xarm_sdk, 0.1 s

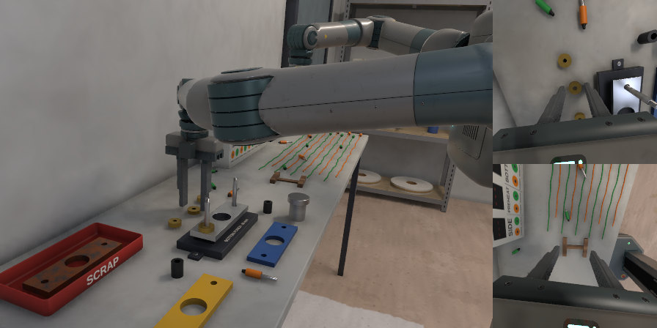R 483 -374 967, 0 0 -100, -99 16 0, 72. L 675 -29 825, -1 1 -100, -99 15 1, 46. Base. Camera 381 786 1194, 20 -94 -29, -97 -22 6
right.set_servo_cartesian([482.6, -373.6, 967.0, 179.9, 0.0, -99.0])
right.set_gripper_position(476)
left.set_servo_cartesian([675.3, -28.7, 824.6, 179.5, 0.3, -98.9])
left.set_gripper_position(305)
base.move(0.0, 0.0, 0.0)

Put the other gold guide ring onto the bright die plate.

right.set_servo_cartesian([482.5, -373.4, 967.2, 179.9, -0.1, -99.0])
left.set_servo_cartesian([674.8, -28.7, 813.5, 179.7, 0.2, -98.9])
